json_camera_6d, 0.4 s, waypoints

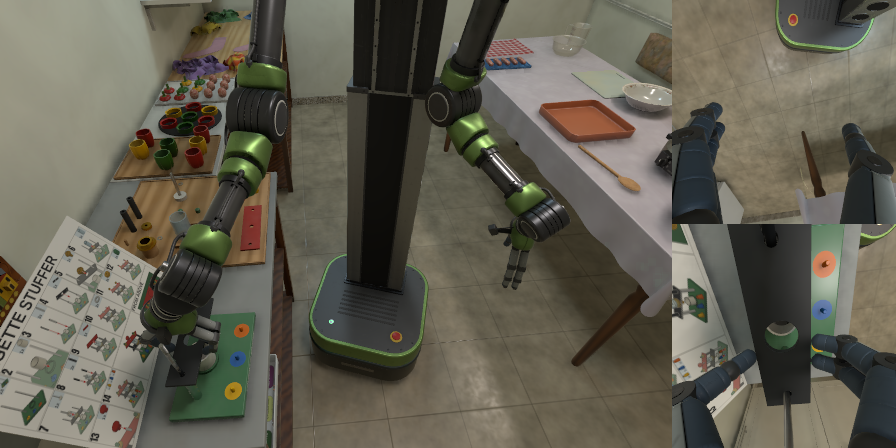R -293 248 737, 3 71 71, 100 -7 2, 56, tips 0 -37 135, 12 36 136, -12 36 136. L 471 103 1000, 2 71 70, 26 -68 68, 126, tips 0 75 145, 12 -74 147, -12 -74 147. Base. Camera 809, -2 -71 -70
{"right": {"position": [-0.293, 0.248, 0.737], "rotation": [-0.063, -0.706, 0.706, 0.998, -0.066, 0.024], "gripper": 0.056, "thumb": [0.000, -0.037, 0.135], "index": [0.012, 0.036, 0.136], "middle": [-0.012, 0.036, 0.136]}, "left": {"position": [0.471, 0.103, 1.000], "rotation": [-0.966, -0.171, 0.195, 0.259, -0.682, 0.684], "gripper": 0.126, "thumb": [0.000, 0.075, 0.145], "index": [0.012, -0.074, 0.147], "middle": [-0.012, -0.074, 0.147]}, "base": [0.000, 0.000, 0.000]}

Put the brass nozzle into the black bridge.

{"right": {"position": [-0.293, 0.218, 0.707], "rotation": [-0.066, -0.711, 0.701, 0.997, -0.070, 0.023], "gripper": 0.056, "thumb": [0.000, -0.037, 0.135], "index": [0.012, 0.036, 0.136], "middle": [-0.012, 0.037, 0.137]}, "left": {"position": [0.471, 0.103, 1.000], "rotation": [-0.966, -0.166, 0.200, 0.259, -0.682, 0.684], "gripper": 0.126, "thumb": [0.000, 0.075, 0.145], "index": [0.012, -0.074, 0.147], "middle": [-0.012, -0.074, 0.147]}, "base": [0.000, 0.000, 0.000]}
